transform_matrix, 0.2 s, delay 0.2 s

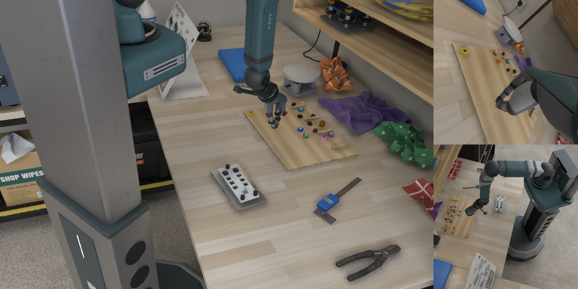R 545 -114 63, 0 -13 -99, 100 -8 1, 2, tips 16 33 124, 17 55 126, 6 45 63. Base. Camera -430 -616 761, 64 49 -59, 62 -79 2
matrix: 0.077 0.997 -0.004 0.545 0.988 -0.077 -0.130 -0.114 -0.130 0.006 -0.991 0.063; gripper: 0.002; thumb: 0.016 0.033 0.124; index: 0.017 0.055 0.126; middle: 0.006 0.045 0.063
base: 0.000 0.000 0.000

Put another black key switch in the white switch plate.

matrix: 0.198 0.980 -0.021 0.440 0.973 -0.200 -0.113 -0.129 -0.115 0.002 -0.993 0.062; gripper: 0.000; thumb: 0.016 0.043 0.121; index: 0.018 0.045 0.122; middle: 0.006 0.045 0.062
